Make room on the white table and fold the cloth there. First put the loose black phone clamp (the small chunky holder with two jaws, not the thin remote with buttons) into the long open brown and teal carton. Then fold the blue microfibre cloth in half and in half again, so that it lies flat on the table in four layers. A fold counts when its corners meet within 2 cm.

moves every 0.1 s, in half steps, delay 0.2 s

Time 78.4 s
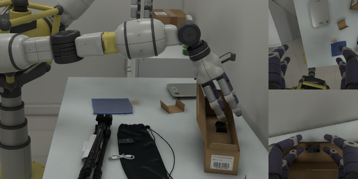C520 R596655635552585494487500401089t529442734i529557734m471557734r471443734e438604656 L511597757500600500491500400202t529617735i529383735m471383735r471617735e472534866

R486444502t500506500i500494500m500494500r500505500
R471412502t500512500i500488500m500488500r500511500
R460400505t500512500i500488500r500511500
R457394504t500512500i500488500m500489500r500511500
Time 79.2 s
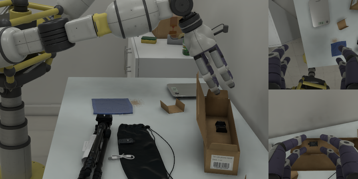C520 R585623637552585493487500401047t529464734i529537734m471538734r471462734e428587642 L511597757500600500491500400202t529617735i529383735m471383735r471617735e472534866

R424426533500496508500t500501500i500499500m500499500r500499500
R415452544499496513500t500504499i500494499m500494499r500504499
R407474553500494516500t500501500i500499500m500497500r500502500
R405494562499492519500t500503499i500496499m500496499r500504499
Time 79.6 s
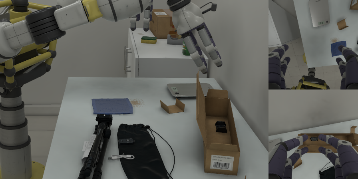C520 R570608643550586492488498401040t529468734i529533734m471535734r471466734e419578633 L511597757500600500491500400202t529617735i529383735m471383735r471617735e472535866

R407508561500492521500t500498501i500501501m500500501r500500501
R409518562501492520500r500499501e476480480
R409524561501492520500t500498501e480486481
R407534561502492522500
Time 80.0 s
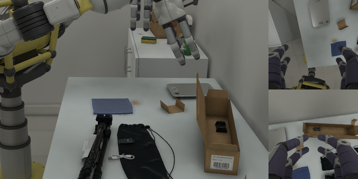C520 R551609655542591492493495400039t529468735i529532735m471532734r471468734e412573624 L511597757500600500491500400202t529617735i529383735m471383735r471617735e472535866

R413540561502492522500
R415548561502492522500
R417552560502494522500
R419552558502494522500
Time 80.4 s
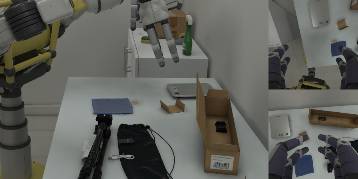C520 R532616667532595493498493400040t529467735i529533735m471533735r471467734e407573619 L511597757500600500491500400202t529617735i529383735m471383735r471617735e472535866

R417554558502492522500
R417554558502492522500e501508496
R419554558502492522500
R419554560501492520500
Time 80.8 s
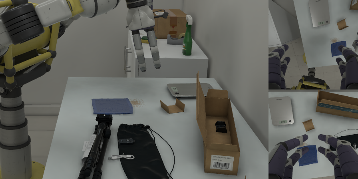C520 R515627679522597493504493400040t529467735i529533735m471533735r471467734e406575616 L511597757500600500491500400202t529617735i529383735m471383735r471617735e472535866

R417554560501492520500
R419554558501494520500
R417554560502494522500
R419560553503494520500e510518499
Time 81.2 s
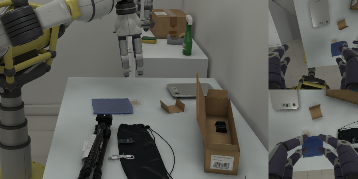C520 R500636689513599493509492401040t529467735i529533735m471533735r471467734e406576615 L511597757500600500491500400202t529617735i529383735m471383735r471617735e472535866

R423568544503494518500
R437568526
R452562515
R471542506
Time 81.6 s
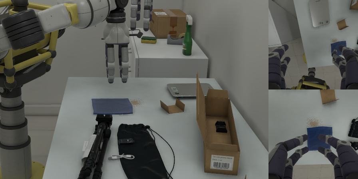C520 R483648699503600494513493401040t529467735i529533735m471533735r471467734e407579614 L511597757500600500491500400202t529617735i529383735m471383735r471617735e472534866

R483526505
R494510502
R498504501
hold
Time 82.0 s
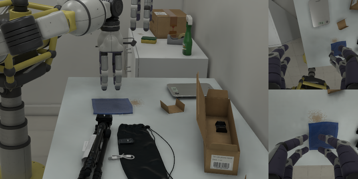C520 R477656701502600494513494401040t529467735i529533735m471533735r471467734e407584611 L511597757500600500491500400202t529617735i529383735m471383735r471617735e472534866

hold
R502528499
R501556498
R501568496e504528491
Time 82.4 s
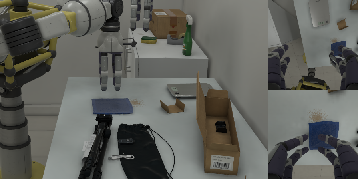C520 R477658701501600495513495401040t529467735i529533735m471533735r471467734e407585610 L511597757500600500491500400202t529617735i529383735m471383735r471617735e472534866

R501556498500498500500
R500538500
R498528501
R499516498
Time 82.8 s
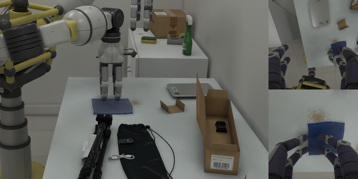C520 R478670700501600495514495401040t529467735i529533735m471533735r471467734e408590609 L511597757500600500491500400202t529617735i529383735m471383735r471617735e472535866

hold
hold
hold
hold
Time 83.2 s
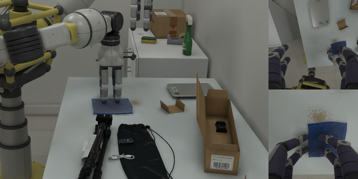C520 R478671700501600495514495401040t529467735i529533735m471532735r471467734e408591609 L511597757500600500491500400202t529617735i529383735m471383735r471617735e472535866

R500504500
Rt500505500i500495500m500495500r500505500
hold
Rt500505500i500494500m500495500
Rt500505500i500494500m500495500r500505500
R500506500t500505500i500494500m500495500
Rt500505500i500494500m500495500r500505500
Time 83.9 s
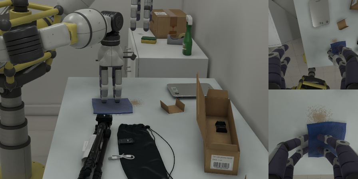C520 R478671700501600495514495401031t529472735i529528735m471528735r471472734e408591609 L511597757500600500491500400202t529617735i529383735m471383735r471617735e472535866

R500504500t500505500i500494500m500495500r500505500
Rt500505500i500495500m500495500
Rt500505500i500495500m500495500r500505500
Rt500505500i500495500m500495500r500505500
